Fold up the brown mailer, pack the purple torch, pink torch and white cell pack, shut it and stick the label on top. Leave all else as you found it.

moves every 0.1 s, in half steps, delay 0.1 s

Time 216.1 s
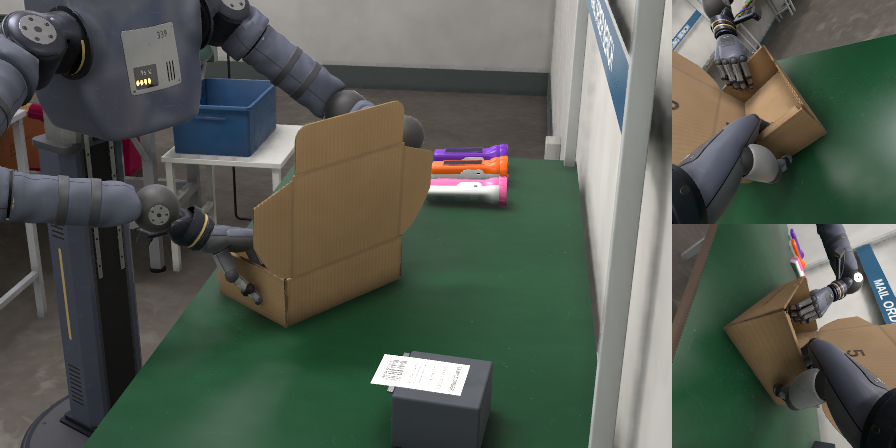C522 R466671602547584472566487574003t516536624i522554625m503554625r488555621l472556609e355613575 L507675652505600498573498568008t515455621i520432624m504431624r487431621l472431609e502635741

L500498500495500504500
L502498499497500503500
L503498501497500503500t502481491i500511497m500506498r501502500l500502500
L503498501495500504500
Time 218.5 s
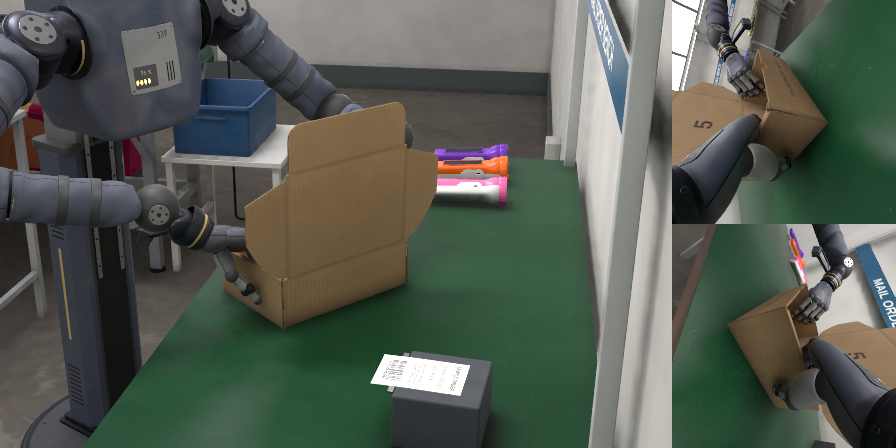C522 R466671602547584472566487574003t517536624i523555625m503554625r488554621l473555609e355613575 L513673646527586456578507562006t517456623i522435624m504434624r487434621l473433609e496641754

L500512500
L500516500r500501500
L500520500
L500524500
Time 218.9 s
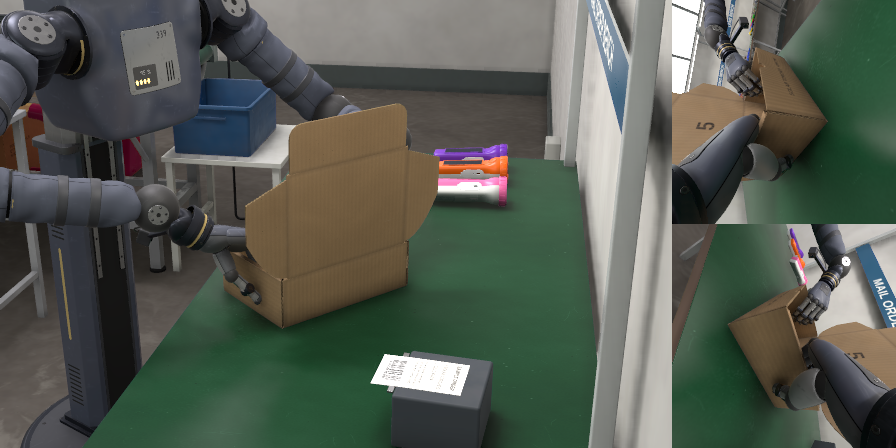C522 R466671602547584472566487574003t517536624i523555625m503554625r488554621l473555609e355613575 L513674646528585455578507562006t516456623i522435624m504434624r487434621l473433609e495641754

L501530502t498492497
L501534502t500489496i499502500
L501538502
L501540502
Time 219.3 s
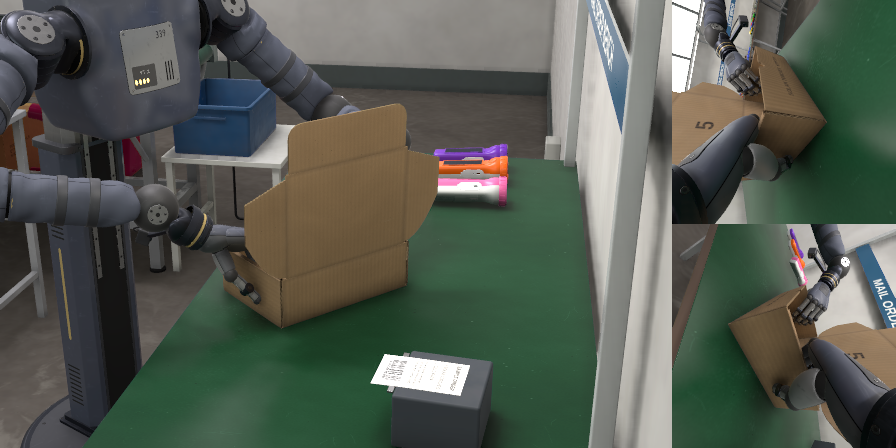C522 R466671602547584472566487574003t517536624i523555625m503554625r488554621l473555609e355613575 L513674646528585455578507563006t515456623i521436624m504434624r487433621l473432609e495641754

L503540501
hold
Rt501530487i497481491m501491496 L503538503
hold
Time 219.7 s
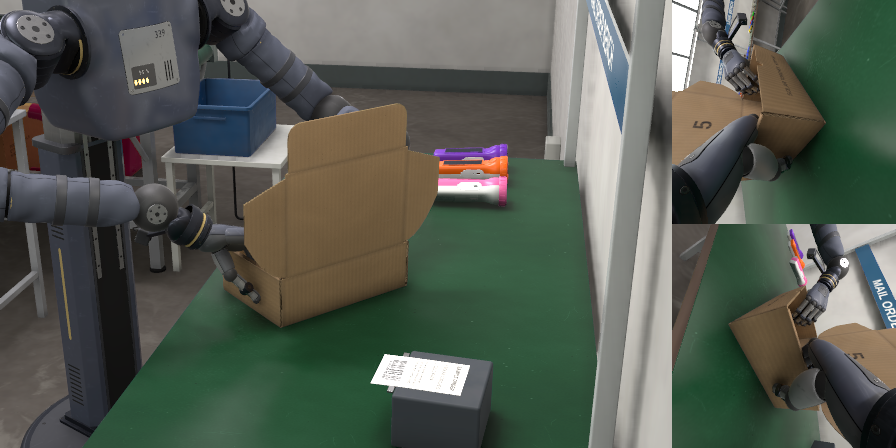C522 R465671602547584472566487574003t517536624i523555625m503554625r488554621l473555609e355614575 L513675646529585456577507563006t514457623i521436624m504435624r487434621l473433609e495642754

hold
Ri502484493 L503524503
L503514503
L503502501
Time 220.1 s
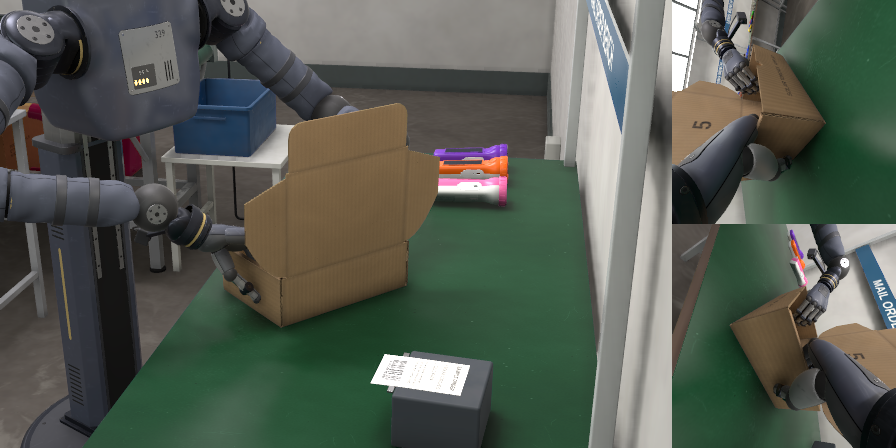C522 R465671602547584472566487574003t515536624i520555625m503554626r488554621l472555609e355614575 L513675646529585456577506563006t514457623i521436625m504434624r487434621l473433609e495641754

Ri499482491l500499500 L501494504
R508502499500494500500 L495494510496498500500
R512502498500488500500i495480490 L489494517496490501500i500502499m500502500
R512504498500484500500t498530486i491478488m501492496l500499500 L488498519498488501500t500488496i500503499
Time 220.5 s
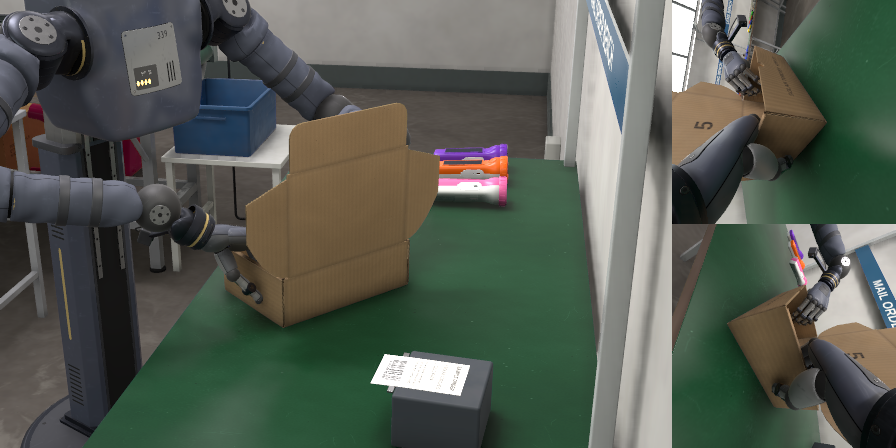C522 R467671602548584473565487575003t519536624i528554625m504553625r488553621l473555609e355613575 L513674647530585456577506564006t515457623i521436625m504434624r487434621l473433609e495641755

R514504497500484500500 L488498519496488500500
R516504496500484500500i496480490l501498499 L487498518496486501500t500487495
R516502496500484500500 L485500518498486501500i500502499l500501500
R516502498500484500500i499482492l502498499e520498497 L485500518498488501500
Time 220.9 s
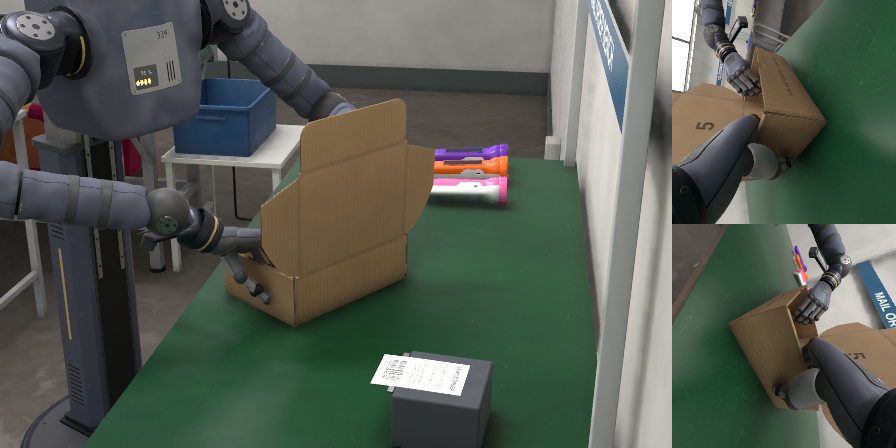C522 R470671602550584479556487582003t516536624i521555625m504554626r488554621l472554609e360610573 L510673651534585459569507572006t515457624i521437624m504435625r487434621l473433609e492642762

R516500498502486499500e521502499 L485500518498488501500
R515500499502486499500e518508502 L485500518498486501500i500501500
R515500501501486497500t501529487i498481491l502499500e516510503 L487498516498488501500t499487495m500501499
Re511508502 L490498508496494500500
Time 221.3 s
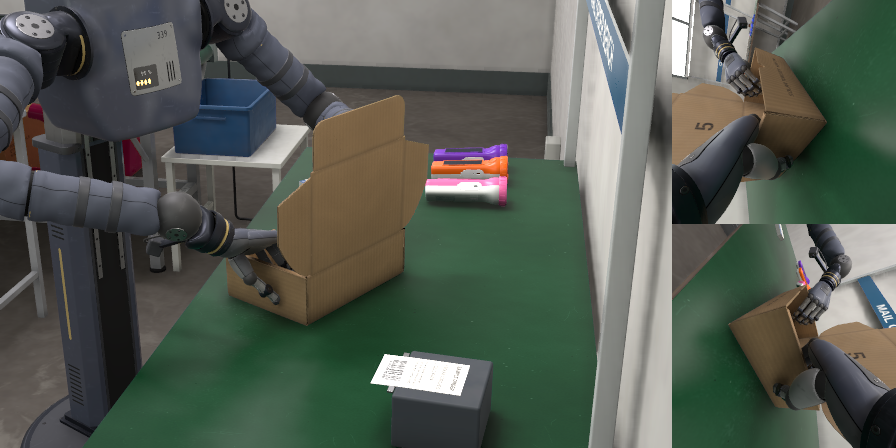C522 R473671602553584486545487588003t516536624i522555625m504554626r488554621l472554609e365611573 L507673656539585464559506580006t515457624i521436624m504435625r487434621l473433609e488643768

R504502500500498500500t500529487i496480490 L496500501
Ri494478489
hold
Rt499523491i496482492m500494497r500498499 L499500498500500500500t499490496
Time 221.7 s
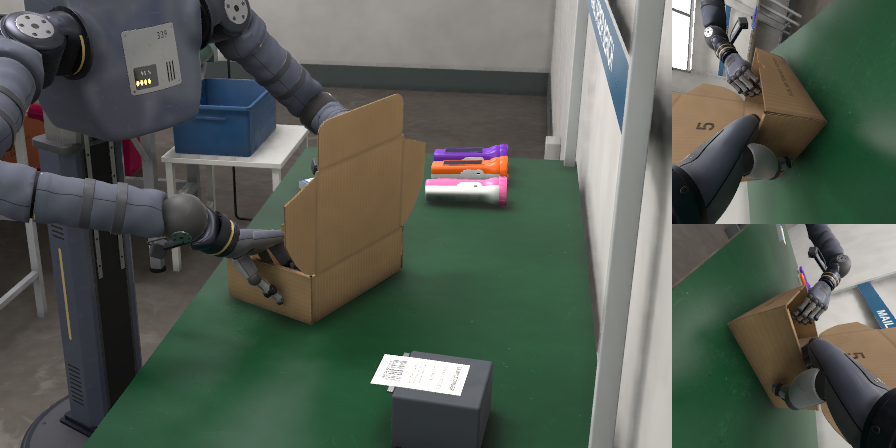C522 R474671602553584487543487589003t517536624i524555625m504554626r488554621l473554609e365611573 L507673657540585464558507581006t515457624i521436624m504435624r487434621l473433609e488643769

Rt500508498i500494498m500498499r500499500l501500500 Lt500496499i500501500
Rt501499500i502501500m500501500r500501500l500501500 Lt500501500i500499500m500499500r500499500l500499500
Rt501498500i502502500m500502500r500502500l500502500 Lt500502500i500498500m500497500r500497500l500497500
Rt501497500i502503500m500503500r500504500l500504500 Lt500503499i500496500m500496500r500496500l500496500
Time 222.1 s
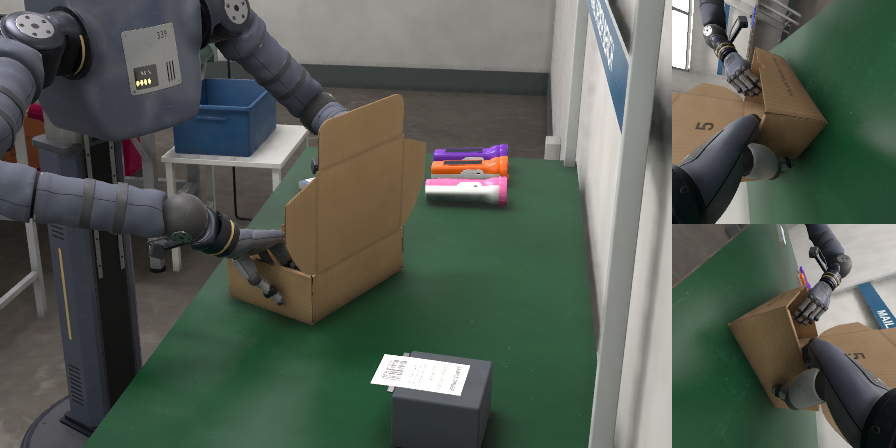C522 R474671602553584487543487589005t516535624i523556626m504555626r487554621l473555609e365611573 L507673657540585465557507582008t515459625i521436624m504435624r487434621l473433609e488643768

Rt501497500i502504500m500504500r500505500l500505500 Lt500503499i500495500m500495500r500495500l500495500
Rt499489499i501512499m500511499r500508500l500512500 Lt500521500i500487501m500488501r500489500l500489500
Rt498482500i499517500m500516499r500518500l499519500 Lt500527500i500479501m500481501r500486501l500482500
Rt498485500i498517500r500515500l500517500 Lt500526500i500480501m500483501r500482500
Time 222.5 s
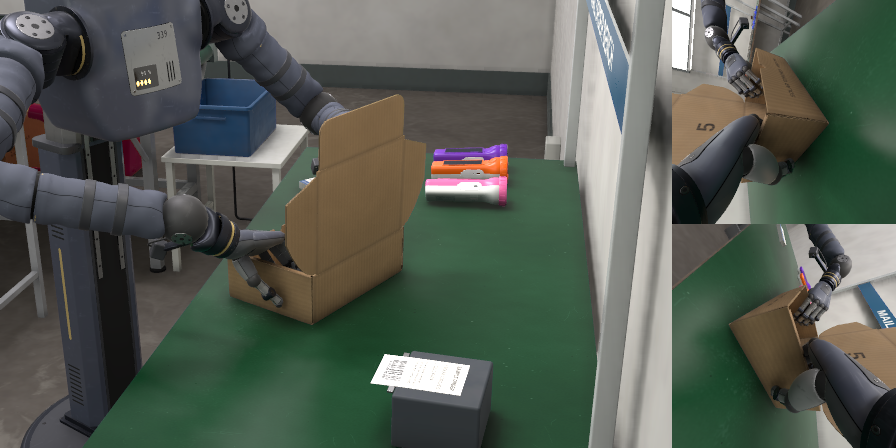C522 R474671602553584487543487589016t517529624i525562625m504560626r487560621l473562609e365612573 L507673657540585464558507581022t515466624i521429625m504428625r487427621l473426610e488643768

Rt499492500i497510500m500512500r500511500l500512500 Li500489500m500490500r500489500l500494499
Ri497504500r500507500l500506500 Li500499500m500499500r500497500l500500499
Li500504500m500503500r500503500l499500500
Lm500503500
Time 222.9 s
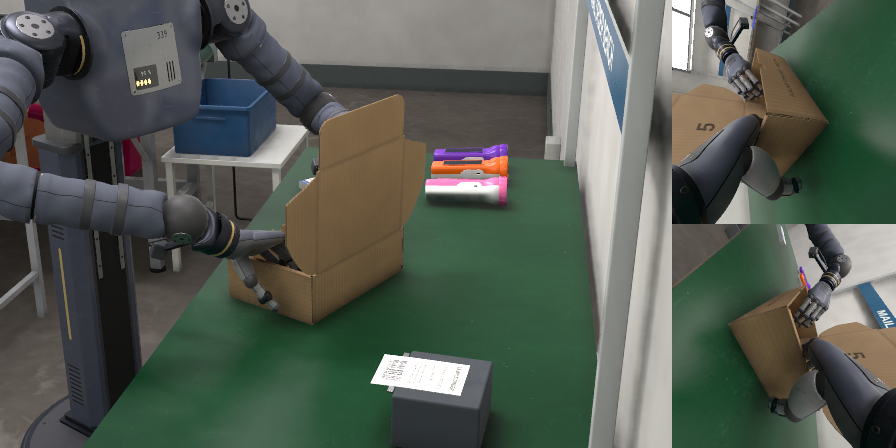C522 R474671602553584487543487589047t515515624i522578625m504577625r487576621l472580609e365612573 L507673657540585464558507581064t515491624i521411626m504412625r487411622l473413609e488643768

hold
hold
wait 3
R500496500 L500496500498502501500
R498476501500508500500 L498474501497508503500
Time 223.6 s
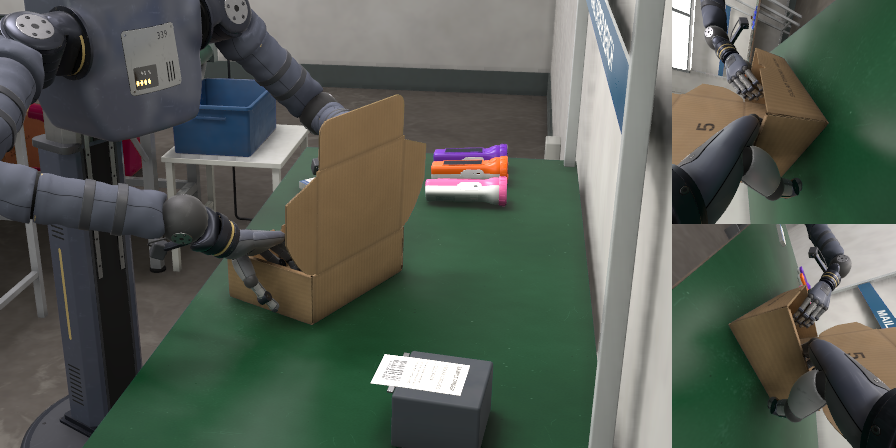C522 R474671602553584487543487589048t515515624i521578625m504578625r487579621l472581609e365612573 L507673657539584464558508581062t515492624i521415626m504415625r487414622l472412609e488643769

R498454501501516502500 L497448499496512506500
R493440505503520508500 L497432499498510507500
R486432507505520513500 L498428501504504511500
R479426508509520518500 L501424508511494513500
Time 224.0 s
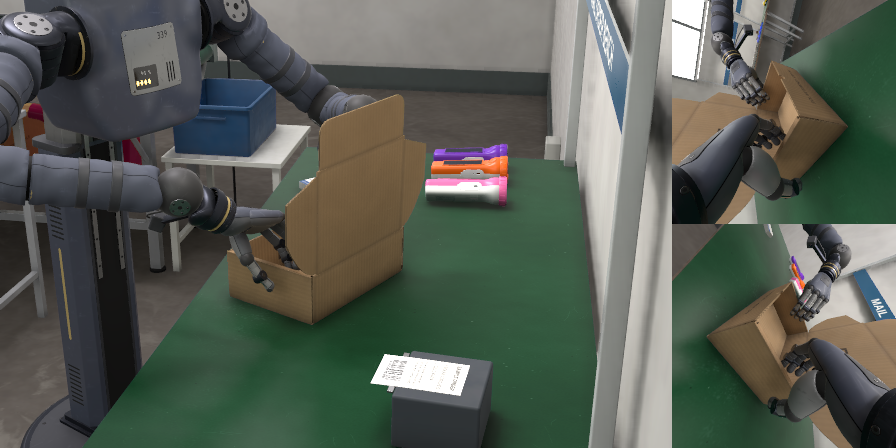C522 R473661602548586482554487583048t515515624i521578625m504578625r487579621l472581609e364606572 L506662656533586460563511577062t515492624i521415626m504415625r487414622l472412609e492639768

R476428505513520523500 L507428519516486513500
R477444496519518523500 L518446542515486512500
R477462483526518518500 L530468564511488507500
R478476474529518515500 L539486582505490502500
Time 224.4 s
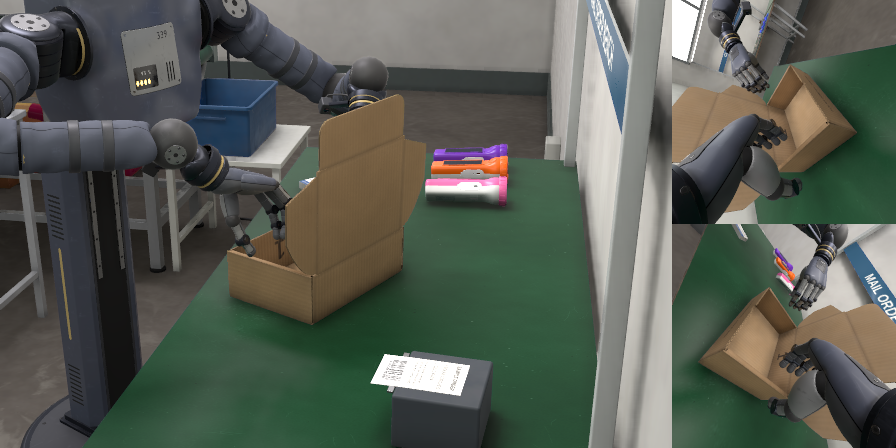C522 R467647602532594487567488573048t515515624i521578625m504578625r487579621l472581609e362598570 L509648664528592472555508583062t515492624i521415626m504415625r487414622l472412609e498633767

R477482468530518512500 L544496590502492499500
R479486465529518510500 L546498594502494499500
R479488465529518510500e477490502 L547500593502492499500
R480488465529518510500 L548502595502492499500
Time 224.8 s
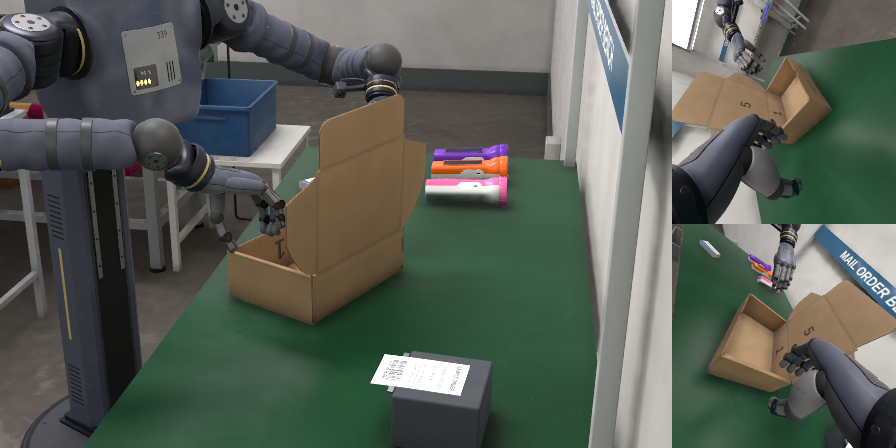C522 R462644596522597505578479559048t515515624i521578625m504578625r487579621l472581609e356597570 L518647684530592476550507586062t515492624i521415626m504415625r487414622l472412609e495621786

R479486465529518510500 L548502595502492499500e466430570
R479488467530518512500 L546500590501494497500e459470549
R479488465528518511500 L543500588503494497500e453506534
R479490465528516511500 L545502592504492499500
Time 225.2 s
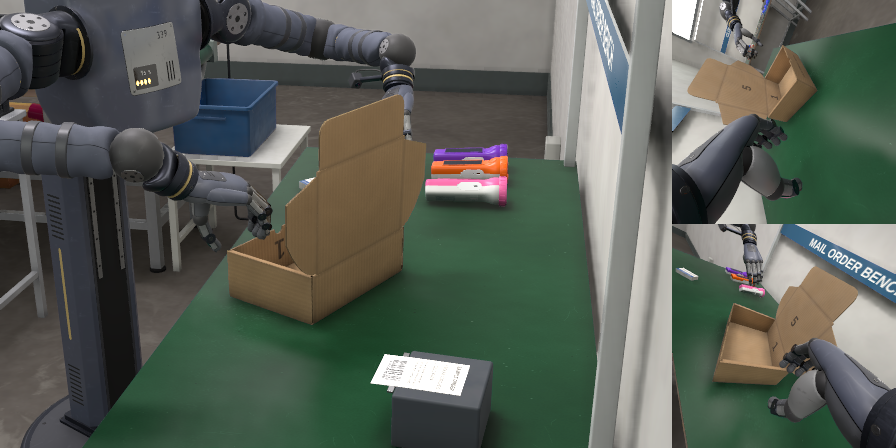C522 R457641589516596525587474542048t515515624i521578625m504578625r487579621l472581609e352595571 L529647704532592478545506589062t515492624i521415626m504415625r487414622l472412609e488609801

R479488465530518512500 L546502596504492499500
R479488465530518512500 L546502596502492499500
R477490466529518510500 L546504596502492499500
R479490467529518510500 L548504595504492499500
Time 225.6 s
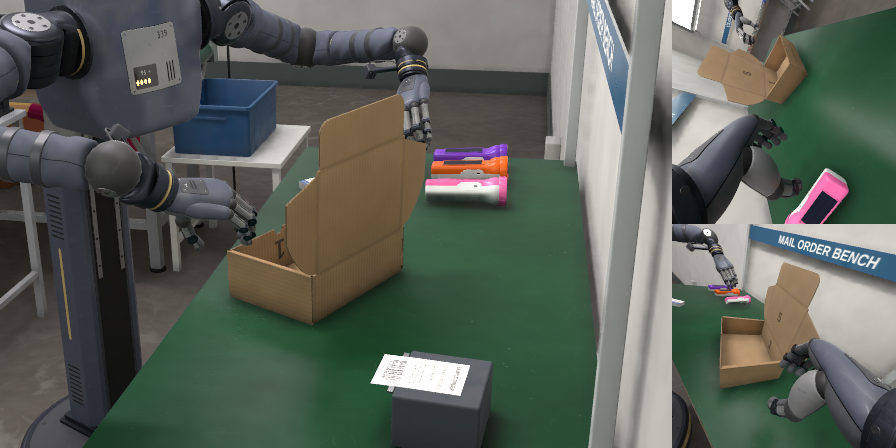C522 R452638582513589544594475524048t515515624i521578625m504578625r487579621l472581609e348595572 L539647725534592480540505591062t515492624i521415626m504415625r487414622l472412609e478615805

R482488468529518510500 L548502595504492499500
R492490473531518508500 L546502596504492500500e491500505
R503494480530518506500 L546504596504492500500e498494505
R514496486530518502500 L546504596502492499500e503492503
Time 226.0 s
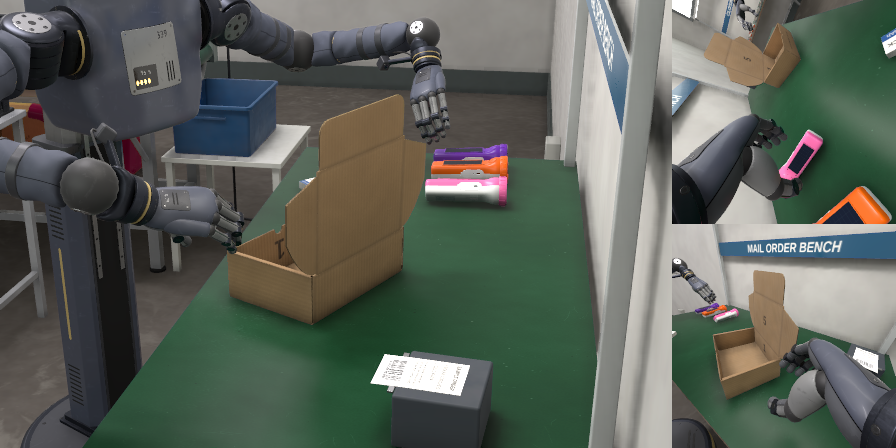C522 R449635576515578561597477505048t515515624i521578625m504578625r487579621l472581609e346595572 L549647746536592484535503594062t515492624i521415626m504415625r487414622l472412609e474617806

R522496490530520500500 L546504596502492499500e507488502
R525496493530520500500 L546502594504492499500
R528496494530520500500 L547500593504492499500
R528498494530520500500e507534506 L547502593504492499500
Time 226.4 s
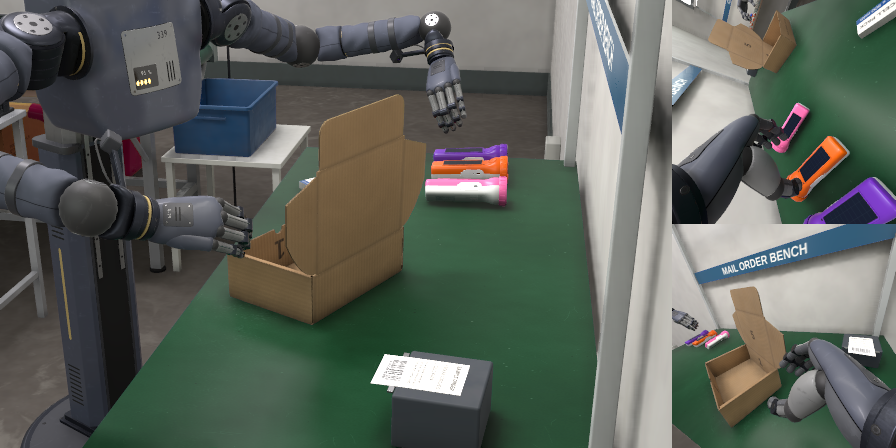C522 R454633575525562575597479485048t515515624i521578625m504578625r487579621l472581609e348598572 L560647767538591486530502595062t515492624i521415626m504415625r487414622l472412609e476614807

R528496494532520499500e505542509 L544506590504492499500
R526498495532522499500e502540510 L533532567502494499500
R528496494530522500500e503536509 L519558540502496499500
R528496494530520500500e504538511 L509548518
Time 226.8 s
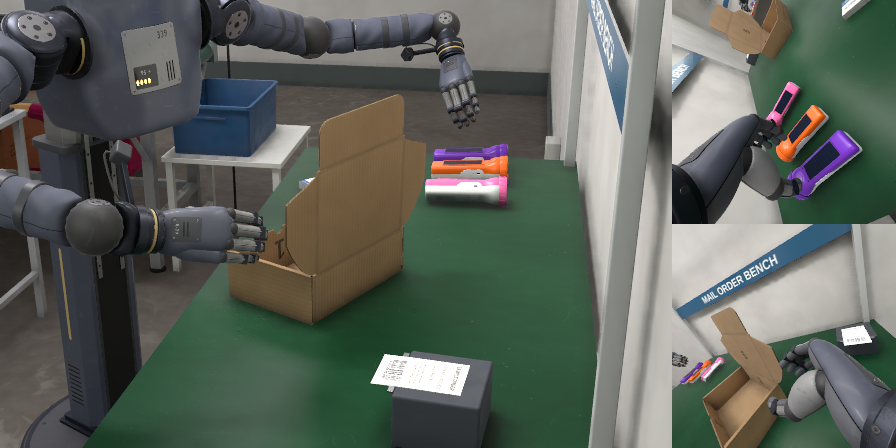C522 R461632573538543582593484466048t515515624i521578625m504578625r487579621l472581609e349606574 L568652784539591489525501597062t515492624i521415626m504415625r487414622l472412609e482609805

R528496496530520500500e505540513
R526498497530520500500e503540514 L500502500
R525498497532520499500e504540516
R526496497532520499500e504542518
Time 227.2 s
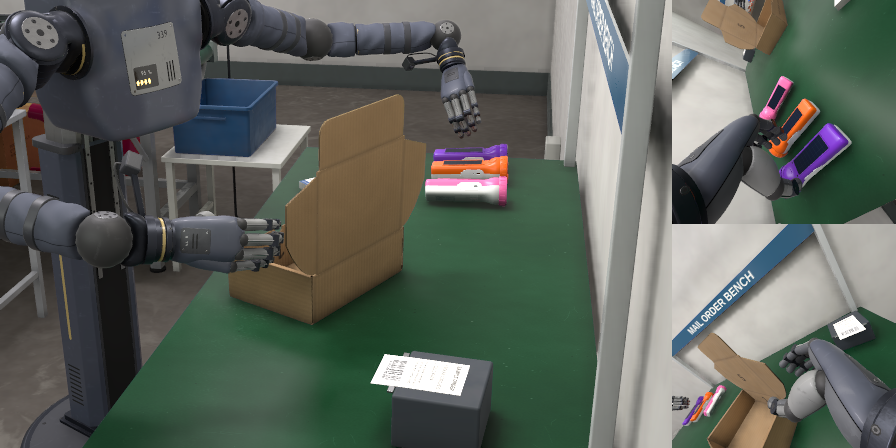C522 R468631572550523583586494450048t515515624i521578625m504578625r487579621l472581609e350614577 L569656785539591490525500597062t515492624i521415626m504415625r487414622l472412609e483610804

R526496497529520498500e504538518
R516498498519512499500e502524512
R504500500506504500500
R500500500
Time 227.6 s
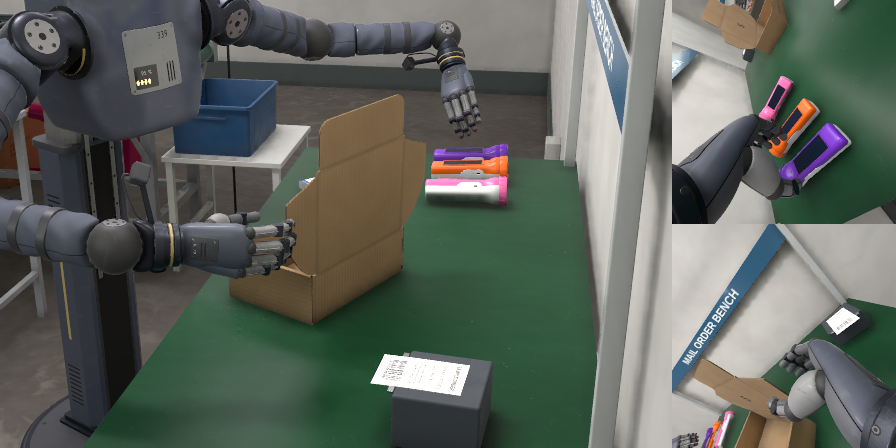C522 R472629572560509580580503440048t515515624i521578625m504578625r487579621l472581609e351622580 L569656785539591490525500597062t515492624i521415626m504415625r487414622l472412609e483610804

hold
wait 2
R498498501
R496498501
hold
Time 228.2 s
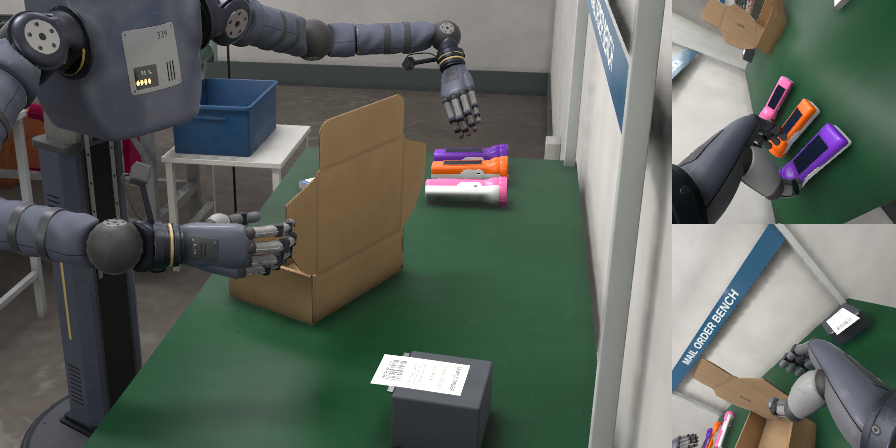C522 R472629572560509580580503440048t515515624i521578625m504578625r487579621l472581609e351622580 L569656785539591490525500597062t515492624i521415626m504415625r487414622l472412609e483610804

hold
hold
L499532496
L496560495500502500500
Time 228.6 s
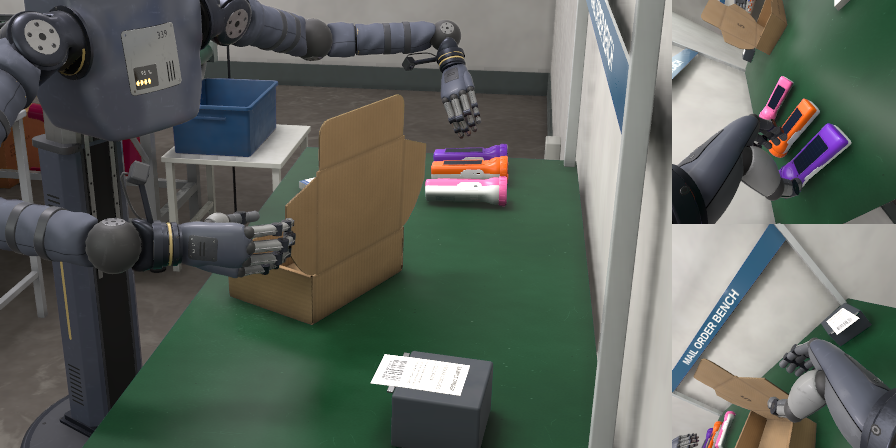C522 R472629572560509580580503440048t515515624i521578625m504578625r487579621l472581609e351622580 L569657785540591490525500597062t515492624i521415626m504415625r487414622l472412609e483610804

L497564497500504500500
L500552500
L500544500
L499536498
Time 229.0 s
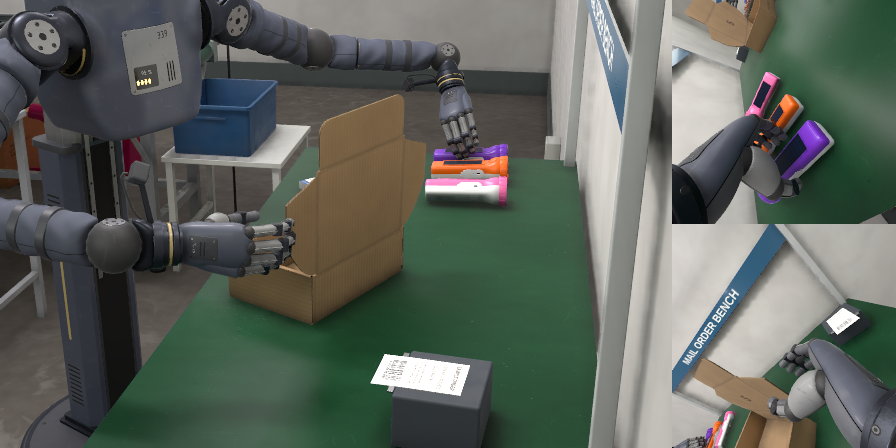C522 R472629572560509580580503440048t515515624i521578625m504578625r487579621l472581609e351622580 L569671784539591489527500596062t515492624i521415626m504415625r487414622l472412609e484616801

L500520500
L500506500
hold
hold
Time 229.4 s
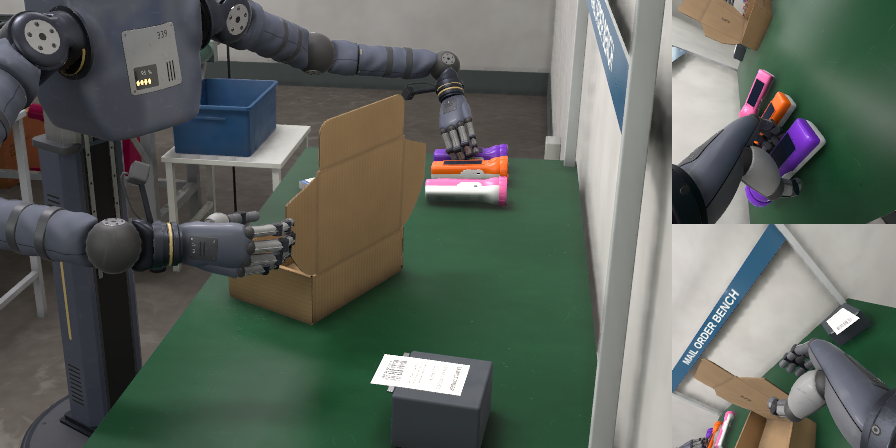C522 R472629572560509580580503440048t515515624i521578625m504578625r487579621l472581609e351622580 L569674784539591489527500596062t515492624i521415626m504415625r487414622l472412609e484617800

L498498501t500495500i500503500m500504500r500504500l500503500
L499496503t500487500i500511500m500512500r500512500l500511500e500492504
L499498503i500511500m500512500r500512500l500511500e500492504
Lt500489500i500512500m500512500r500512500l500510499
Lt500498501i500503500m500502500r500505500l500509500
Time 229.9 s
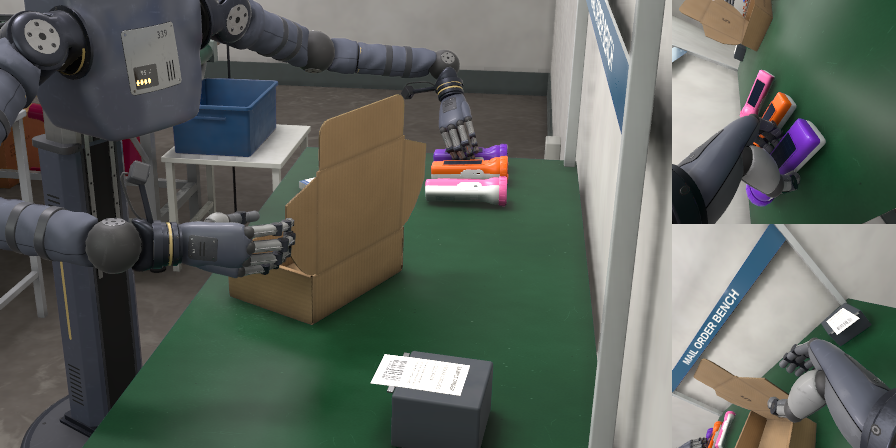C522 R472629572560509580580503440048t515515624i521578625m504578625r487579621l472581609e351622580 L568673785539591489527500596043t515482624i521423626m504424626r487424622l472422610e484616800

Lt501491499i500505499m500501499r500501500l500504500
L500500500t502479495i500509498m500503498r500502499
Lt502470492i500513497m500506498r501503499
L500496500t502473493i500514497m500507498
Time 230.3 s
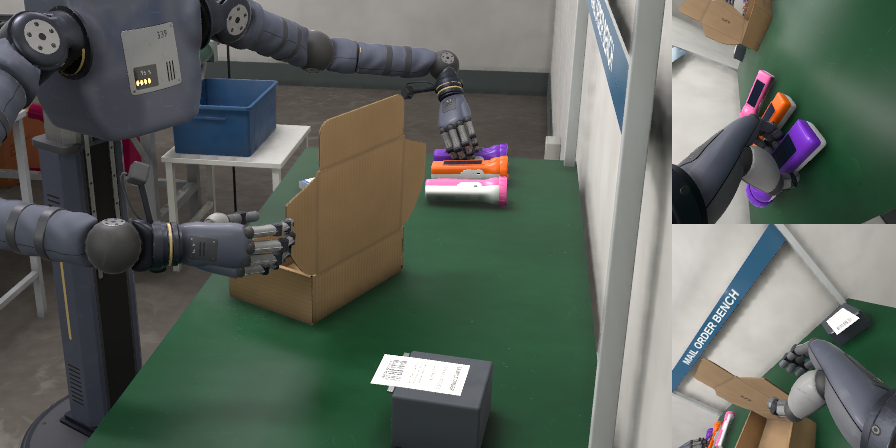C522 R472629572560509580580503440048t515515624i521578625m504578625r487579621l472581609e351622580 L568673785539591489527500596040t516481625i521425626m504426625r487427622l472429609e484616801

L500472500t501472492i500518496m500510498l500503500
L499444498r500504499
L499418498
L496406495498500501500
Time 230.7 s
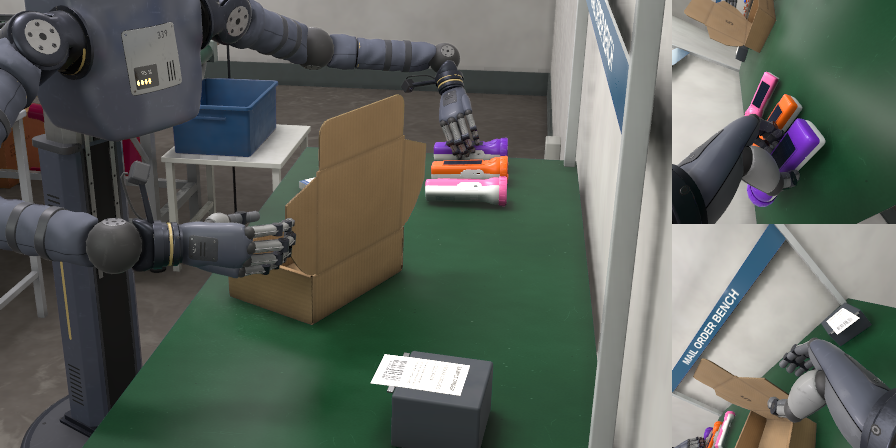C522 R472629572560509580580503440048t515515624i521578625m504578625r487579621l472581609e351622580 L568667785539591489527500596039t516480624i521426626m504426626r488427622l472431609e483614802

L491414482498496501500
L482434464500492500500
L471460440497488499500e461520516
L461480423497484499500
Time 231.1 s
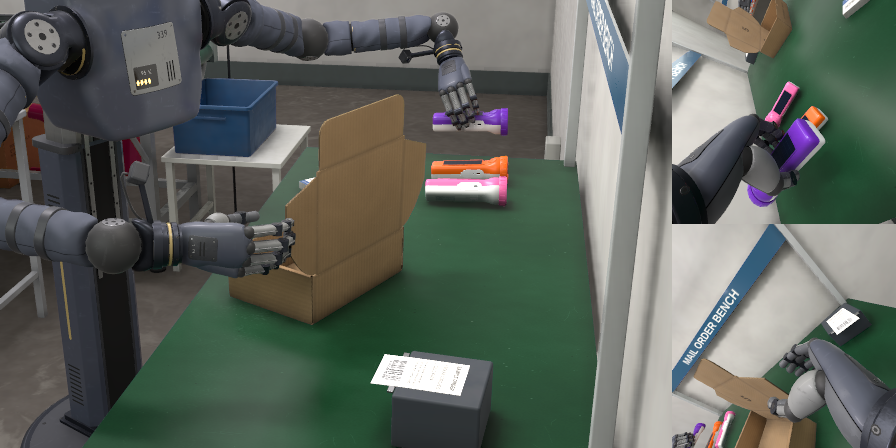C522 R472629572560509580580503440048t515515624i521578625m504578625r487579621l472581609e351622580 L566650781539591490524500597039t516480624i521426626m504426626r487428621l473431609e479610806

L454492410497480499500
L454498404496480500500
L453500402496480500500e463526503
L453498402497480499500e472516504
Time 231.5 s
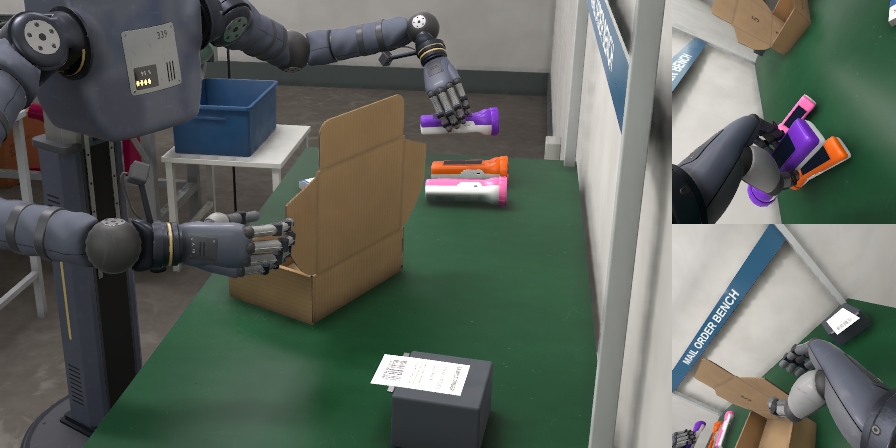C522 R472629572560509580580503440048t515515624i521578625m504578625r487579621l472581609e351622580 L557647762541591494510502600039t516480624i521426626m504426626r487428621l473431609e469618808

L453500402496480500500e482510503
L457500401496480500500
L463500401496480500500
L469498399495478498500
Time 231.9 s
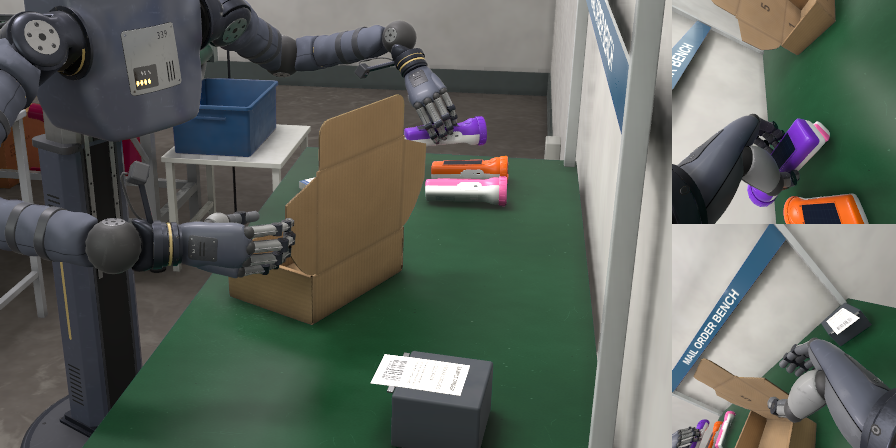C522 R472629572560509580580503440048t515515624i521578625m504578625r487579621l472581609e351622580 L547647741542591500494503600039t516480624i521426626m504426626r487428621l473431609e465620809

L472498397496478500500
L476498396496480500500
L483500404497482499500
L488500415497484499500e566496459
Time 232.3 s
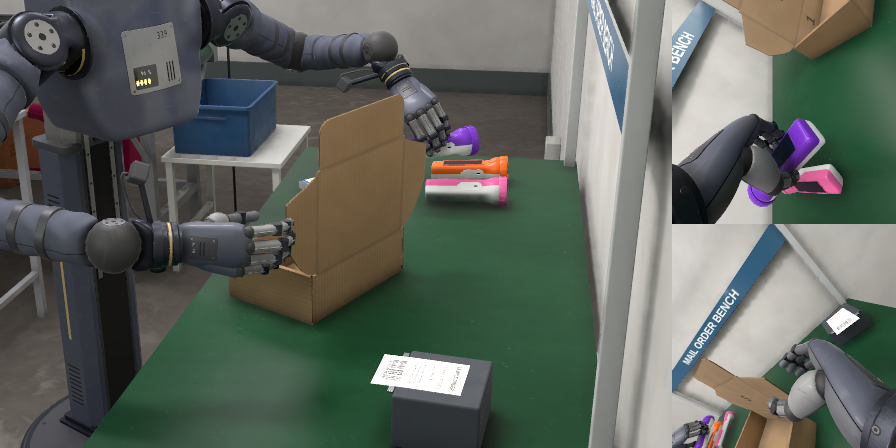C522 R472629572560509580580503440048t515515624i521578625m504578625r487579621l472581609e351622580 L541647715543590505476506597039t516480624i521426626m504426626r487428621l473431609e480615804

L490500421497484499500e556528443
L489498419497484499500e546560423
L484498412497484499500t500471492i499517496m501510497
L470500409498484501500
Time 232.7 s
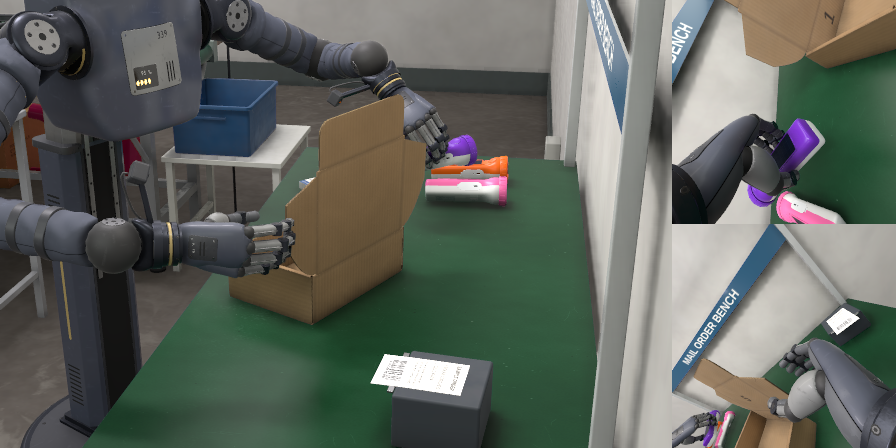C522 R472629572560509580580503440048t515515624i521578625m504578625r487579621l472581609e351622580 L538647700543590509466507594039t516480624i521426626m504426626r487428621l472431609e488622793

L458498409498484501500
L446498413497484499500
L435498417497484499500
L430498419500484500500
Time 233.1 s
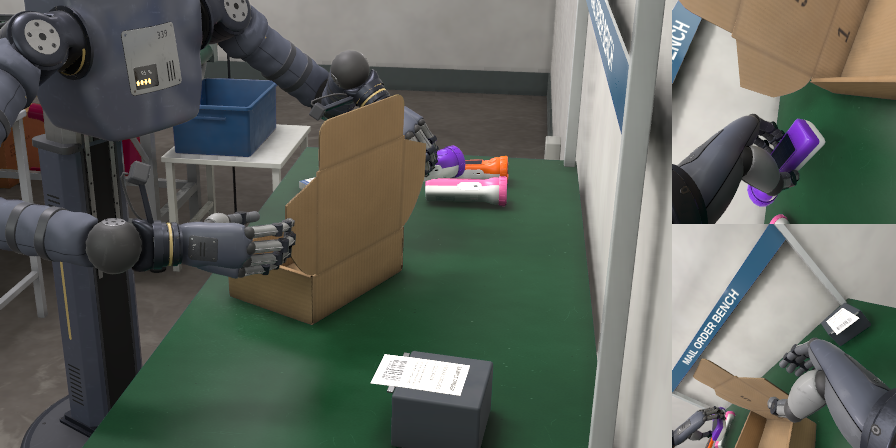C522 R472629572560509580580503440048t515515624i521578625m504578625r487579621l472581609e351622580 L530647680541590512454509589039t516480624i521426626m504426626r487428621l472431609e493638768

L430498419500482500500
L430498421497480499500
L428498422497478497500
L430500421497478497500
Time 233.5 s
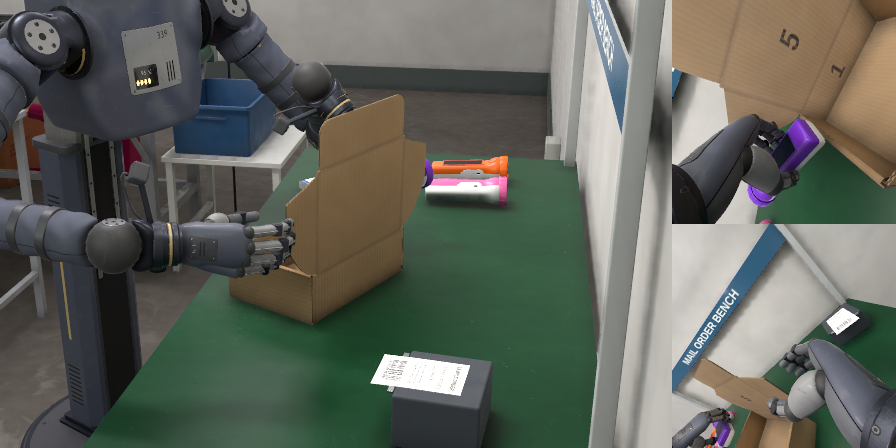C522 R472629572560509580580503440048t515515624i521578625m504578625r487579621l472581609e351622580 L514647662540590517442510581039t516480624i521426626m504426626r487428621l472431609e491647742

L435500417497480497500
L444500412497480497500
L450502410497480499500
L454516410497486499500e462488414
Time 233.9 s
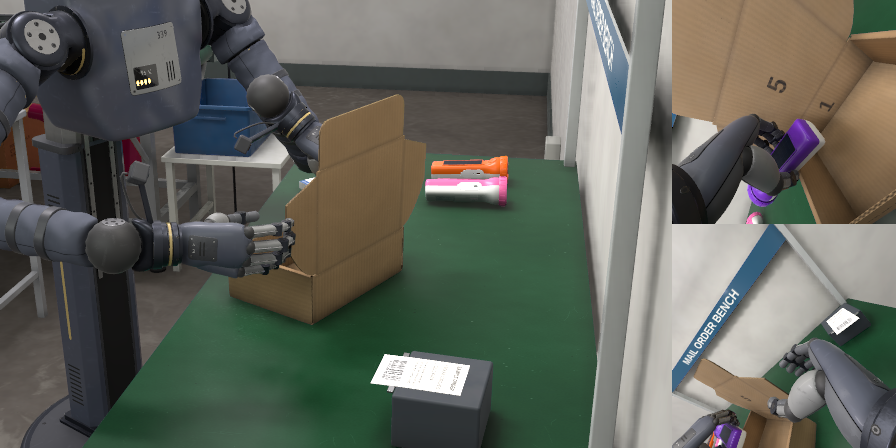C522 R472629572560509580580503440048t515515624i521578625m504578625r487579621l472581609e351622580 L500647644538590521430513570039t516480624i521426626m504426626r487428621l472431609e483648717

L461532418497494499500e464490439
L477554443e479498472
L488572468e497502499
R501498502 L500580487e502510516
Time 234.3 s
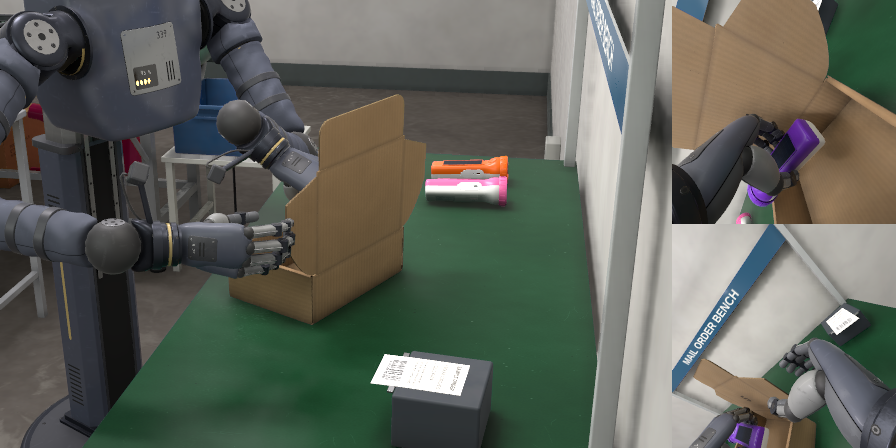C522 R472629572560509580580503440048t515515624i521578625m504578625r487579621l472581609e351622580 L492654627538590523425514565039t516480624i521426626m504426626r487428621l473431609e476646702

L505578496e494514524
L504564500e491514521
L501544502e494510513
L500522500
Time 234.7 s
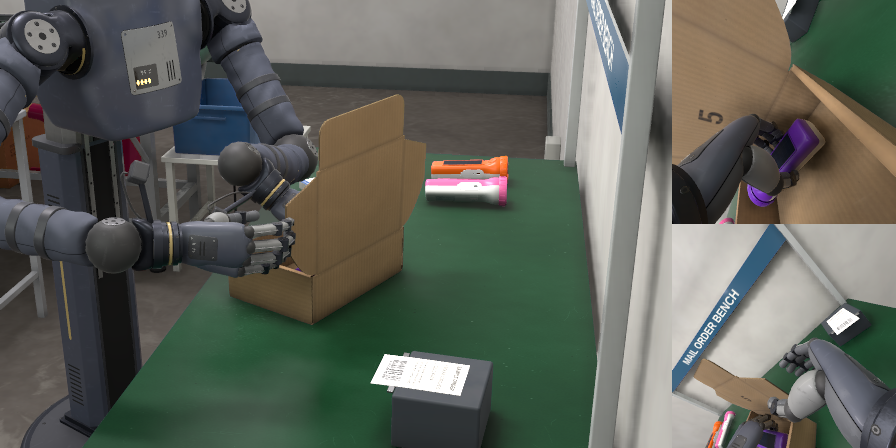C522 R472629572560509580580503440048t515515624i521578625m504578625r487579621l472581609e351622580 L492671625537590523425514565039t516480624i521426626m504426626r487428621l473431609e475649707

L500506500
hold
L501504502501500502500
L500500500500500500500
hold
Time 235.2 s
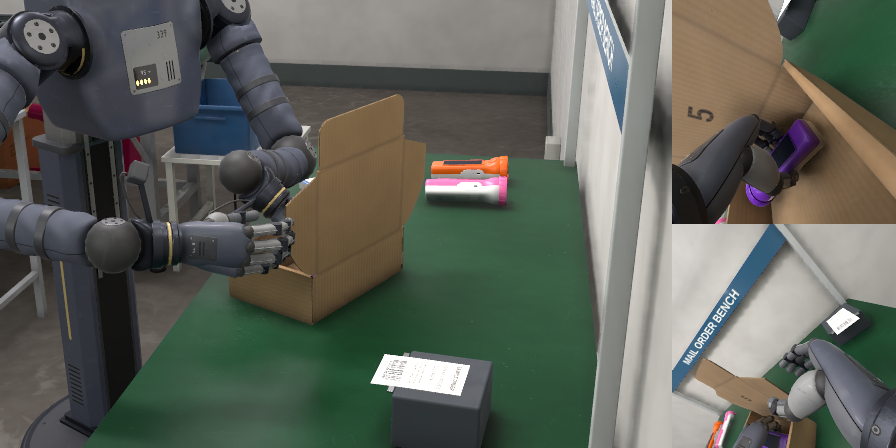C522 R472629572560509580580503440048t515515624i521578625m504578625r487579621l472581609e351622580 L492672625537590523425514565039t515480624i521426626m504426626r487427621l473431609e475649707

hold
hold
L500500500
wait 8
Lt500485497i500509499m500505499r500502500
Lt499500500i500501500m500501500r500501500
Lt500501500i500498500m500499500r500498500l500498500
Lt500502500i500497500m500497500r500497500l500497500
Lt500503500i500496500m500496500r500496500l500495500
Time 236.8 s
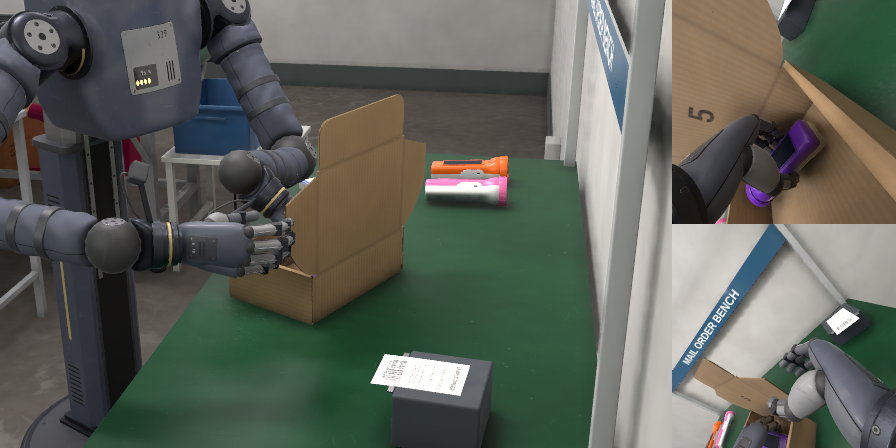C522 R472629572560509580580503440048t515515624i521578625m504578625r487579621l472581609e351622580 L492672625538590523425515565042t515483625i521425626m504426626r487427622l473431609e475649707

Lt500508500i500493500m500492500r500492500l500488500
Lt500506500i500496500
Lt500503500m500497500l500492500
Ll500496500
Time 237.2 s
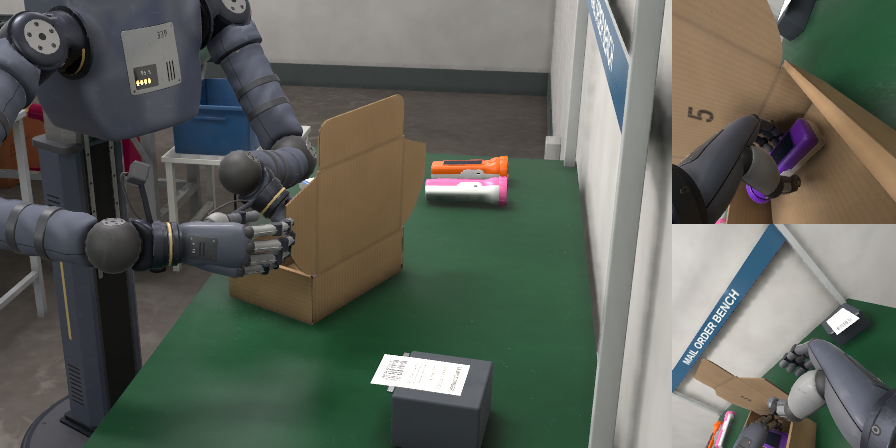C522 R472629572560509580580503440048t515515624i521578625m504578625r487579621l472581609e351622580 L492672625538590523425515565055t515489625i521418626m504418626r487419622l473420610e475649707

hold
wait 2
L501486502
L499460503501500502500
L500438506
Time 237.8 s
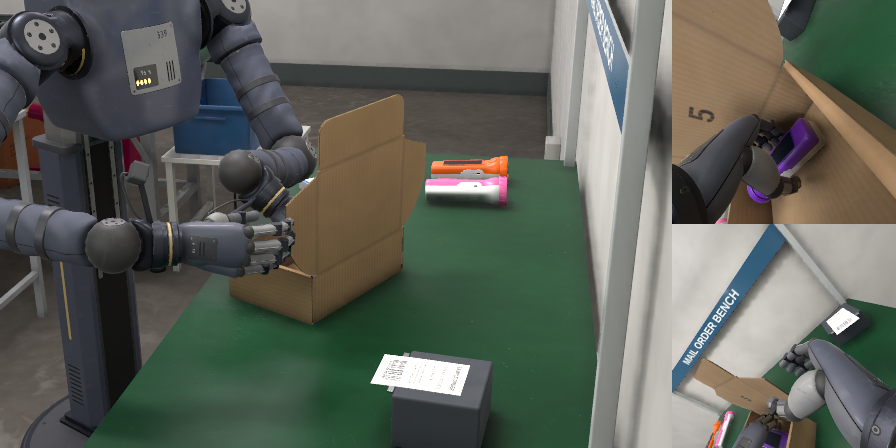C522 R472629572560509580580503440048t515515624i521578625m504578625r487579621l472581609e351622580 L492671625538590523426515565056t514489625i521418626m504418626r487418622l473416610e475649707

L503426514
L510426528500502500500
L520432544500504500500
L531452561503512501500e545492545
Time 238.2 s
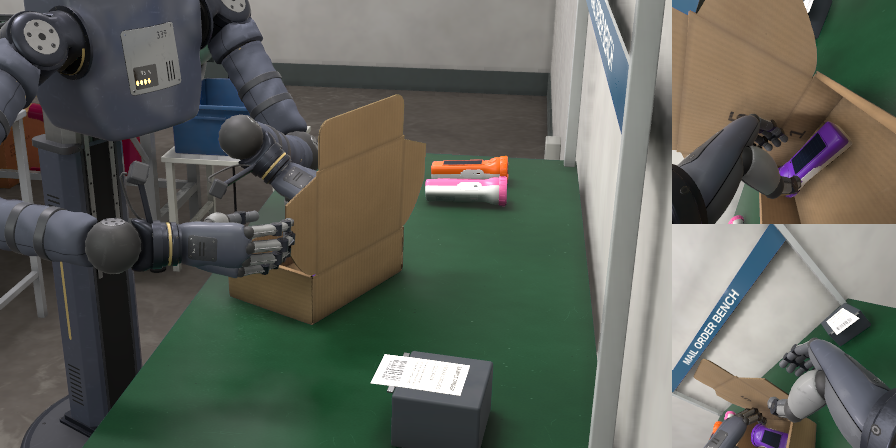C522 R472629572560509580580503440048t515515624i521578625m504578625r487579621l472581609e351622580 L493656628537590522426514566056t514489625i521418626m504418626r487418622l473416610e478646705

L543474576503520503500e550498577
L553490585504524505500e548502602
L555498586504524505500
L559498585501526504500
